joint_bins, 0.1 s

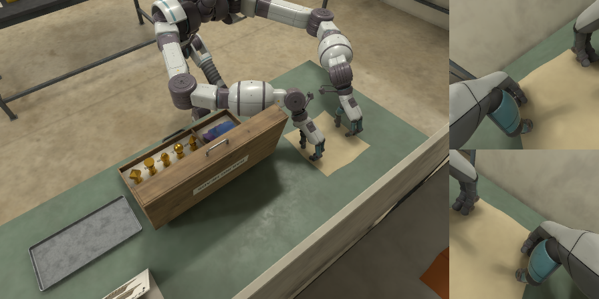R joints 122 25 -86 75 56 -68 56, 978 -48 21, 1 0 -100, 100 -1 1, 42, tips 21 27 153, 30 89 155, 6 90 154. L joints 119 34 -81 76 58 -66 45, 985 165 21, 0 0 -100, -100 2 0, 42, tips 21 -27 153, 30 -89 154, 6 -89 154. Torso joints 277. Base. Camera 1421 -769 1056, -51 33 -79, 58 81 -4

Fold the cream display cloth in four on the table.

128 128 128 127 128 128 128 90 128 128 128 128 128 128 128 128 128 127 128 128 128 128 129 128 91 128 128 128 128 128 128 128 127 128 128 128 128 128
